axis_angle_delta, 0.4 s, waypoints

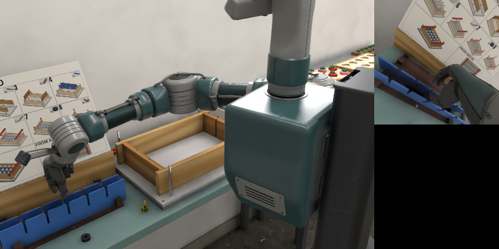R 557 231 78, -2 0 -100, 98 -18 -2, 25, tips 15 27 124, 24 66 125, 6 67 125, -10 40 66, -22 39 60. Base. Camera -253 630 660, 60 -67 -43, -76 -65 -3

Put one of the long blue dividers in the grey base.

position: 0.0 -0.1 -0.1; rotation: -0.04 -0.49 -0.87 0.2; gripper: 2.5; thumb: 0.0 0.0 0.0; index: 0.0 0.0 0.0; middle: -0.1 0.0 0.0; ring: 0.0 0.0 0.0; little: 0.1 0.0 0.0
base: 0.1 0.0 0.0
